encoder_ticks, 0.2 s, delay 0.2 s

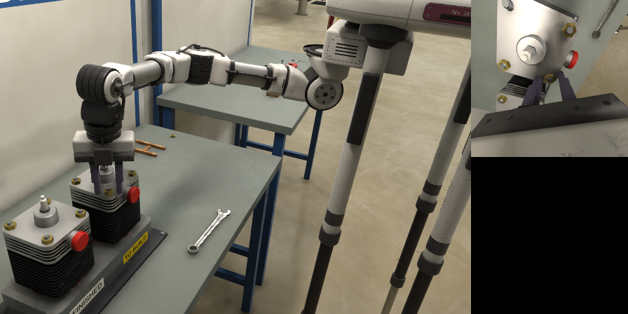R joints -24 97 -85 69 -85 97 151, 565 536 222, 0 0 -100, -85 -53 0, 32. Torso joints 667. Base. Camera 100 1104 695, 28 -83 -48, -93 -36 8
1773,3157,1079,2829,1081,3155,3772,32,667,0,0,2048

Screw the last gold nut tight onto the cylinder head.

1799,3181,1100,2871,1104,3179,3769,32,667,0,0,2048
